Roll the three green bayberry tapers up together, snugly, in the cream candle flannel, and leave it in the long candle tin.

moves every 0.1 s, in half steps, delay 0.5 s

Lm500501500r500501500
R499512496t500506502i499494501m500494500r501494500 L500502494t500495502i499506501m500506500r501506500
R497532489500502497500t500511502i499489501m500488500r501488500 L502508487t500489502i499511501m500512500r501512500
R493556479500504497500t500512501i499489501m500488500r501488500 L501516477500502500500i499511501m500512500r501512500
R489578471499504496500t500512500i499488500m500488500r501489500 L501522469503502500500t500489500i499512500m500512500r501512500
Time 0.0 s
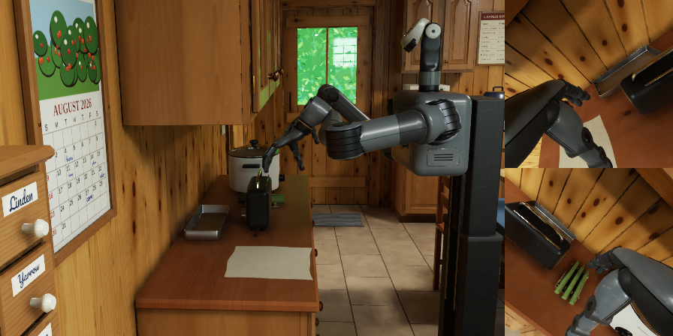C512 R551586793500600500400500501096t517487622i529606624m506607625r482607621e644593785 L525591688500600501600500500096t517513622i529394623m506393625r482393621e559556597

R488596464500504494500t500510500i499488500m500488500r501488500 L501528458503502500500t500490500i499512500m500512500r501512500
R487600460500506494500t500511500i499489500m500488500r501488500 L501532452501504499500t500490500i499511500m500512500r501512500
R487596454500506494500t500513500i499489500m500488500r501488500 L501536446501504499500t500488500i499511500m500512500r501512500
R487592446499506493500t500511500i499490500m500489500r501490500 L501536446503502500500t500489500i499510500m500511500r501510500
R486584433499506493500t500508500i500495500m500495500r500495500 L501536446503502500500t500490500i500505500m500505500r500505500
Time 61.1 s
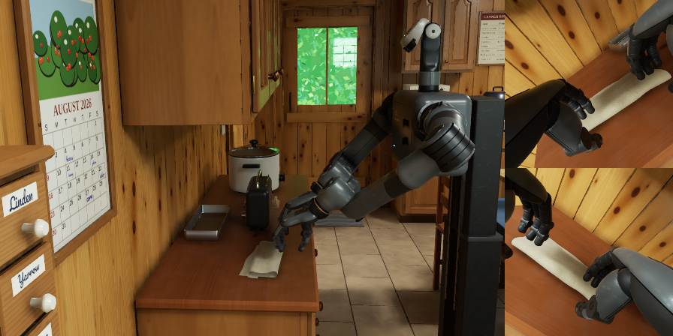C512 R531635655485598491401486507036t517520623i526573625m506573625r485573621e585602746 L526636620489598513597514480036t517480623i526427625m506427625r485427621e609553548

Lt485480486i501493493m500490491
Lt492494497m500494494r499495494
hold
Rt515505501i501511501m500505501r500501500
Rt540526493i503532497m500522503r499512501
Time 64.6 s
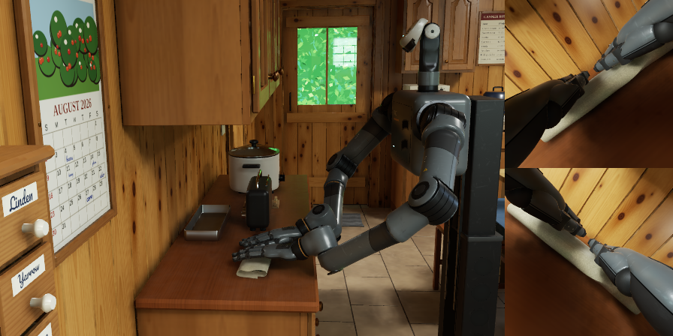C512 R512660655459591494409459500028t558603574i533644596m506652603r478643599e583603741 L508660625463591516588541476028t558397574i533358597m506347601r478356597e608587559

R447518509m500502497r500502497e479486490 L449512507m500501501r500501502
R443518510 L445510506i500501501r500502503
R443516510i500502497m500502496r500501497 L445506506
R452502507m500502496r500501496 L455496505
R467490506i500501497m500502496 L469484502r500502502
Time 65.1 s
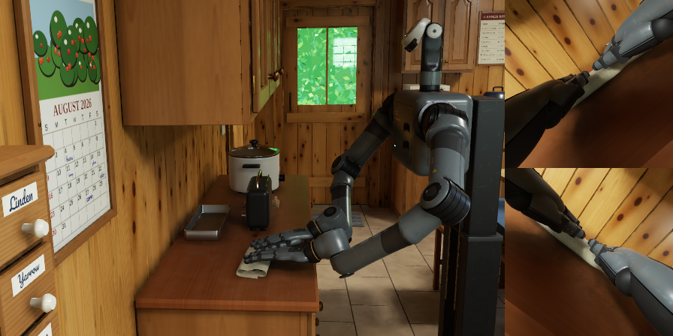C512 R518661654457590494410457500028t558603574i533642598m506653602r478645597e586605740 L514663625462591516588541476029t558397574i533357596m506346600r478355595e612588559

R496482501i500501497m500502496r500501498 L499476499e486470486
R527478496i500502497m500501498r500499502 L530478496r500500499
R550488494i500501498r500499503 L550488494
R554502493m500501498r500498503e511510509 L554502493
R530518496 L530516496
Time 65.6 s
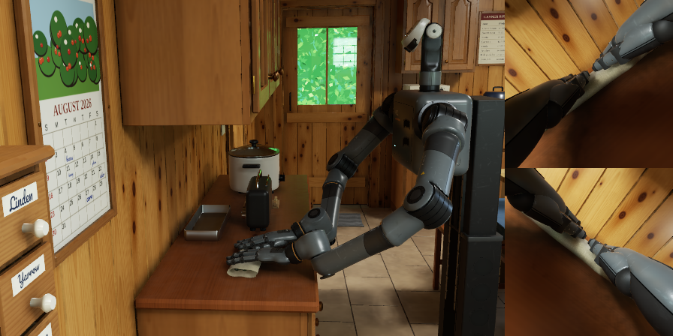C512 R506662655457590494410457500029t558603574i533644595m506653602r478645596e582602738 L502664626462591517588541476028t558397574i533357597m506347601r478355597e604591565

R499526501i500501498r500499501 L499526499
R470522504 L469522505
R453516506m500501498 L452512507
R443516510i500502498m500502497 L446510507r500501502
R440516510r500499501 L443510507r500502503e458506526
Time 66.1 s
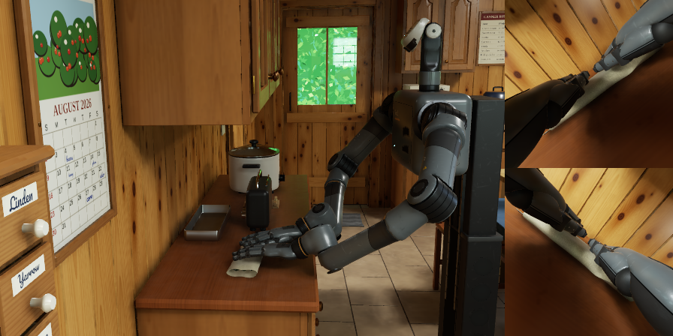C512 R512660655459591494409459500027t558603574i533642598m506651604r478645596e583602740 L508660626462591516588541476028t558397574i533358597m506347601r478356597e607586560

R445508509i500500499 L446502507r500502504
R453500509i500500498m500500498e482484490 L455494505
R467486506m500501497e483482497 L469482502r500501501
R482476504m500501497 L483472502
R493476501i500502497m500501498 L494476500r500499499
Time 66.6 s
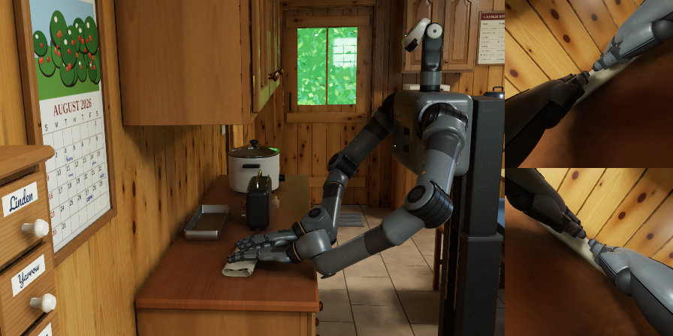C512 R505662656457590494410457500029t558603574i533643596m506654600r478645596e582602738 L501664626462591516588541476029t558397574i533357595m506347601r478354595e604592565

Lr500499499
Ri500502498m500501498
Rm500502497 Lr500500499
R499504499i500502497 L499504501r500500499
R501516499m500502497 L501514501
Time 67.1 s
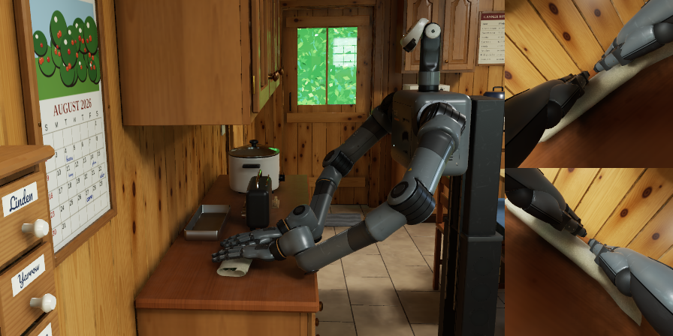C512 R495660657459591494409459500028t558603574i533643597m506653602r478644597e578598736 L491661628462591517588541476029t558397574i533357596m506347601r478357598e596589568

R506526500i500499501 L506524500
R513524499i500498502 L514524498
R521514496 L521514496
R530510496m500503496 L528508498
R531508498 L528504495
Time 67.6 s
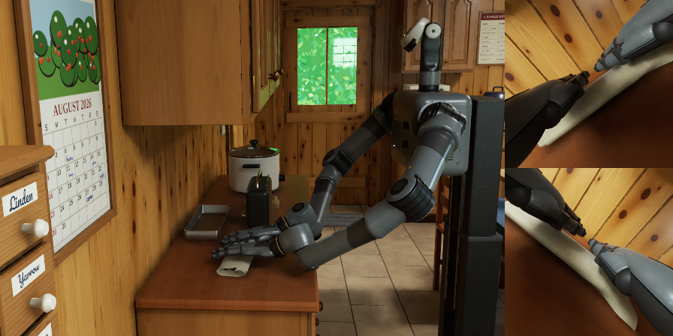C512 R495659657459591494409459500028t558603574i534644595m506651604r478644597e578598737 L491660628462591516588541476029t558397574i533357596m506347601r478356597e595588567

R528502498m500502497 L527496496r500500501e512486480
R526494498m500500498 L524488496
R518480499m500500497e497494514 L514476498
R510470499e491490514 L509470497
R503476500m500501498 L503478500
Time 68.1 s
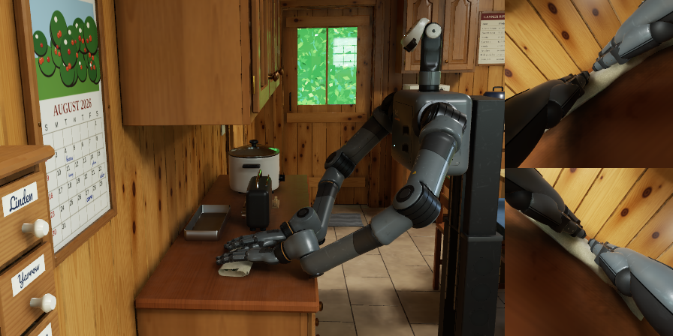C512 R499663656458591494409458500028t558603574i533642597m506653602r478644597e580600736 L496664627462591516588541476029t558397574i533357596m506347601r478356596e600592568

Rm500500501 L501492501
Rm500498503
Rm500499502
R499498499 L500498497
R497490497502502496500 L502488487
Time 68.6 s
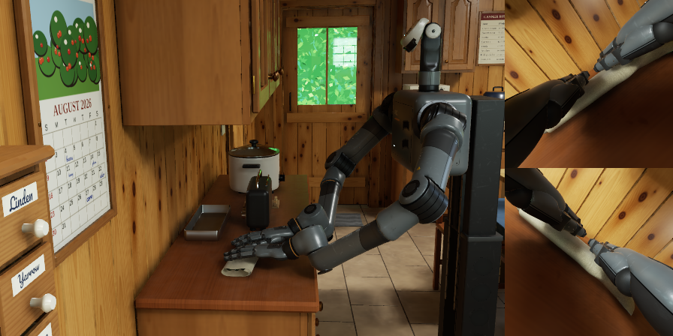C512 R505659656459591494409459500028t558603574i533642596m506653601r478644597e580600739 L501660626462591516588541476028t558397574i533357596m506347601r478356597e601587562

R494480494500504492500 L506474475
R490466490500506486500 L517460457500500497500
R486456488500506480500 L525452443502498493500
R485448487502508476500 L537450437500494486500
R483442485502508476500 L548452437500492480500
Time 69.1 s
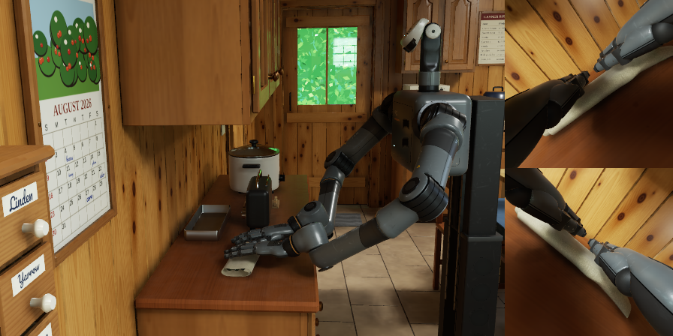C512 R504658656459591494409459500028t558603574i533642596m506653601r478644597e580600740 L501658626462591516588541476028t558397574i533357596m506347601r478356597e601586562

R483442485502508476500e470470471 L552454439502492479500
R482442487503508475500 L554454440502492479500
R483446488503508477500 L551458443502494479500
R486454488500508480500 L548462446500494480500
R489466491502506484500 L538470458500494483500
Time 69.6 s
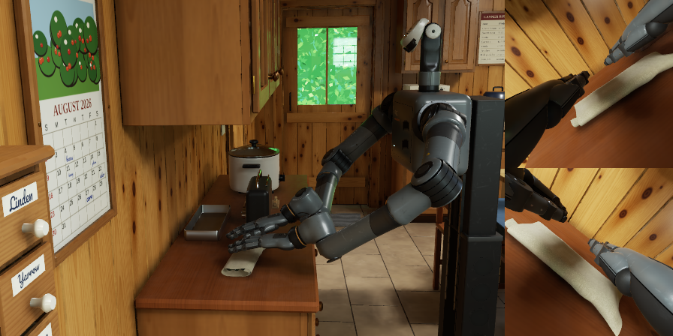C512 R502649654473596497404473505028t558603574i533642596m506653601r478644597e577597736 L506648614467593516591536478028t558397574i533357596m506347601r478356597e606572553

R493476496502504490500 L526478472500496489500
R496488498500502494500 L512490486
hold
L500500500
R500500500
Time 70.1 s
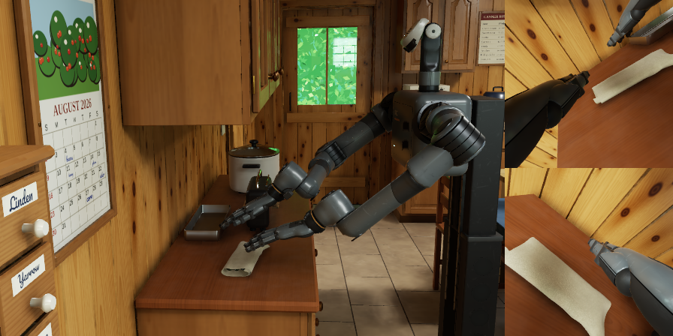C512 R499635650495600499401495512028t558603574i533642596m506653601r478644597e570590728 L521636599484597516597519485028t558397574i533357596m506347601r478356597e615547546

hold
Rt510494502i499496505m500498502
Rt522472517i499489512m500488511r501495506
Rt517442536i497473522m500473519r501487512
Rt486417546i497473520m500461519r503473520
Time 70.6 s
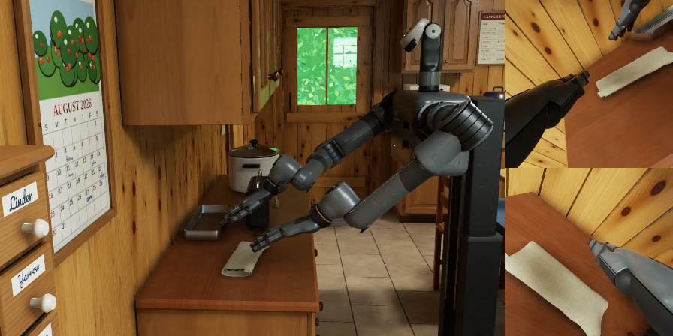C512 R498632649500600500401500513028t558603574i533642596m506653601r478644597e568588726 L524634595488598516598514487028t558397574i533357596m506347601r478356597e617541546

Rt441409533m500469512r503470518
Rt446436516i498486507
Rt461465500m500492501r501488505
Rt485487496
Rt492495498
Rr500499500
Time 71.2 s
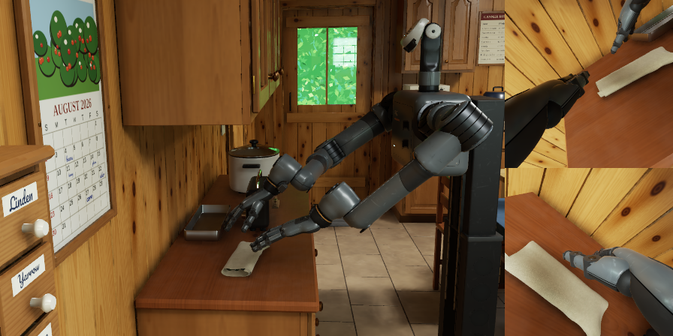C512 R498632649500600500401500513046t580567598i531625613m506634617r479635606e569588726 L524634595488598516598514487028t558397574i533357596m506347601r478356597e617541546

hold
hold
hold
hold
hold
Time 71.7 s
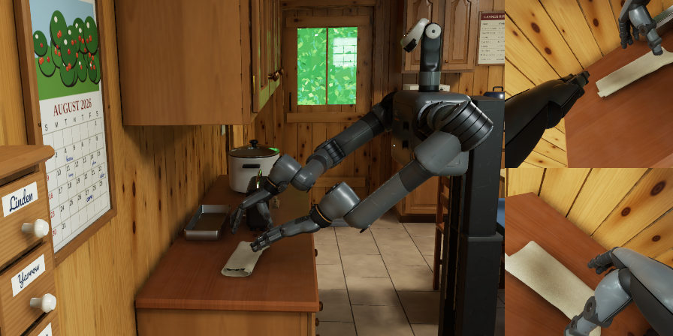C512 R498632649500600500401500513096t519488622i529606623m506607624r482608621e569588726 L524634595488598516598514487028t558397574i533357596m506347601r478356597e617541546

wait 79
R489514488501502501500
R479532475
R470548462500504503500
R467556460500506503500
R475552471
R489548486t500509502i500498501m500496500r500497500
R497542497t500512502i500496501m500494500r500495500e508502482
R500538503499500501500i500496501m500494500e503498492
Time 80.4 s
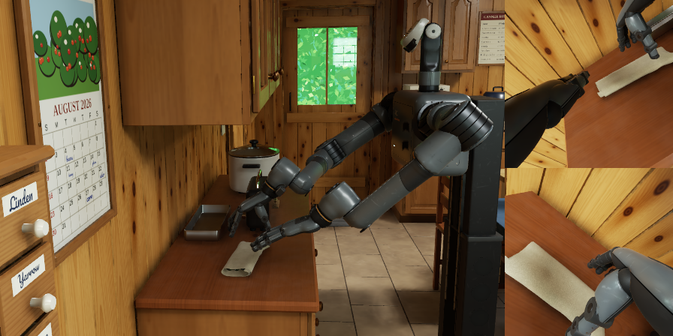C512 R496634648500600500401500514096t517487622i529606623m506607624r482607621e569587721 L524633595488598516598514487028t558397574i533357596m506347601r478356597e617541546

R499522501t500506500i499495500m500494500r500496500e497494497
R497508500t500505500i499494500m500494500r500496500e494492500
Rm500494500r500495500e493492501
R496504501t501507500i499494500m500494500r500495500
Rt501508500i499494500m500494500r500495500e494492500
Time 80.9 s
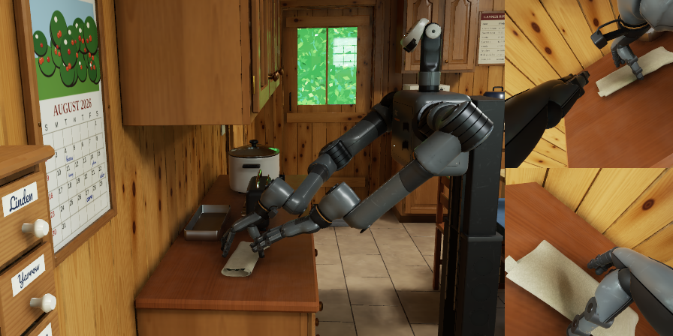C512 R491649640499600501401499517094t517494623i529604624m506604624r482604621e571587708 L524634595488598516598514487028t558397574i533357596m506347601r478356597e617541546

R494506503i499494500m500494500r500495500
Rt500508500i499494500m500494500r500495500
R494506503t500508501i499494500m500494501r500495500
Ri499494500m500495501r500495500
R494506503i499495500m500495501r500495500
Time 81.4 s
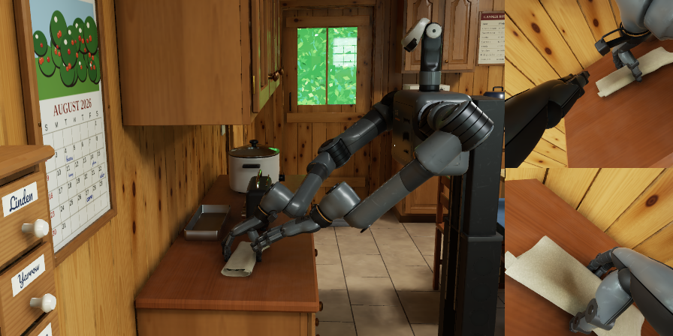C512 R490651641498600500401498517080t516499623i528595625m506596624r483597621e570584708 L524633595488598516598514487028t558397574i533357596m506347601r478356597e617541546

Rt501506500i499495500m500495500r500495500
R496506501t501505500i500495500m500495500r500495500
Ri500495500m500495500r500495500
R499506501t501507500i500495500m500495500r500495500
Rm500495500r500495500
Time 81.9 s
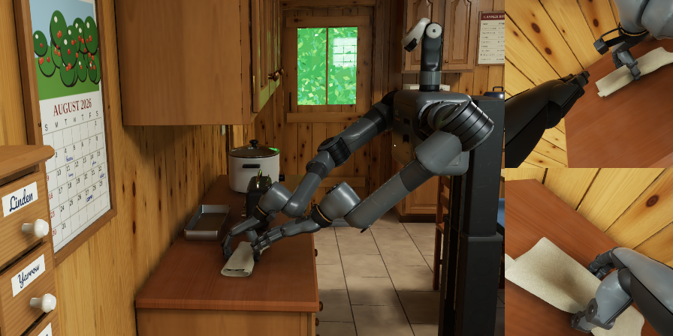C512 R489651641499600500401499517068t516503623i527587625m506589624r484590621e569583707 L524633595488598516598514487028t558397574i533357596m506347601r478356597e617541546

Rt501503500i500495500m500495500r500495500
Rm500495500r500495500
Rm500495500r500495500
Rm500495500r500495500
Ri500500499m500495500r500495500
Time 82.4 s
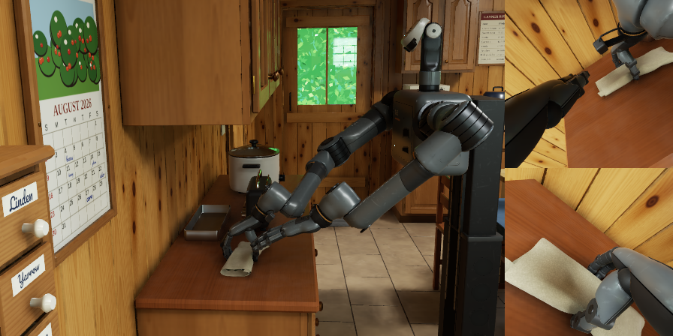C512 R488651641498600500401498517065t516502623i527582625m506584624r484582621e569583707 L524634595488598516598514487028t558397574i533357596m506347601r478356597e617541546

Rm500495500r500495500
Rt500503501r500499500
Ri500500501m500495500
hold
Rt500502500m500494499
Rt500501500m500494500
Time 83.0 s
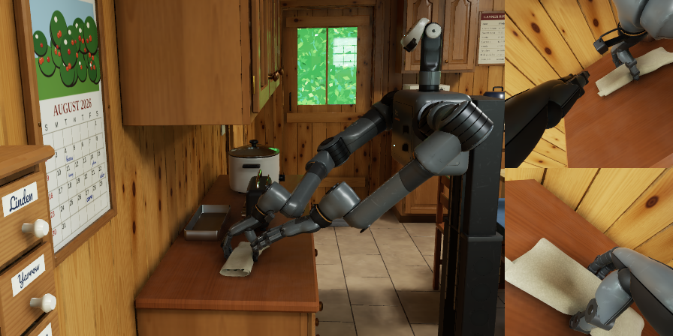C512 R488651641498600500401498517063t517501623i527581625m506580625r485578621e569583707 L524634595488598516598514487028t558397574i533357596m506347601r478356597e617541546

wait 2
R503504500
R503500500m500494499
R503498500
R503492500t500504500m500498499
R503488500t500509501i500497500m500497499r500498499
R501490501t500515501i500494499m500496499
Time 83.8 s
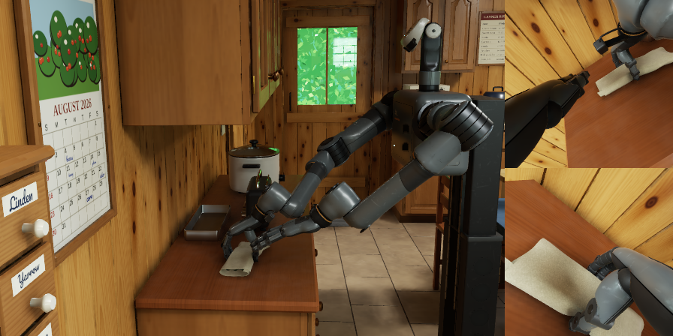C512 R488651641497600501401497517065t517499623i527582625m506579625r485577621e569583707 L524634595488598516598514487028t558397574i533357596m506347601r478356597e617541546

Rt500517501i499493499m500494499
hold
R500498500
Rm500493498
R500496500
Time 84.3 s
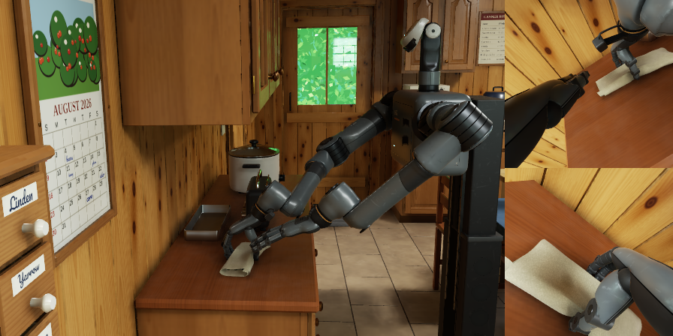C512 R488650641498600500401498517065t517499623i527582625m506578625r485577621e569583708 L524634595488598516598514487028t558397574i533357596m506347601r478356597e617541546

R500486500
R499474501
R497458503e484484515
R494446503e481478518
R483442511
R471448522
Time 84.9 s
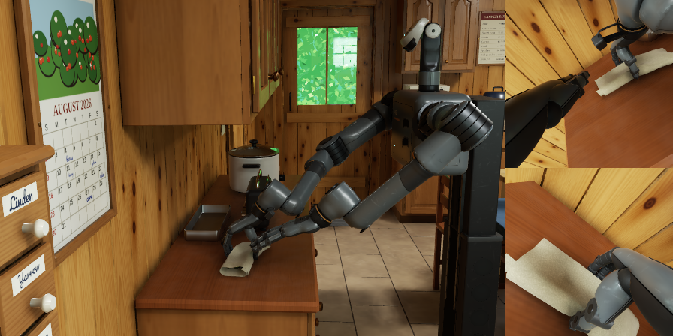C512 R488649641498600500401498517063t517501624i527580625m506579625r485577621e569583708 L524634595488598516598514487028t558397574i533357596m506347601r478356597e617541546

R451456538500498500500
R438466551
R431472561500498500500
R432474565
R437478571500498500500
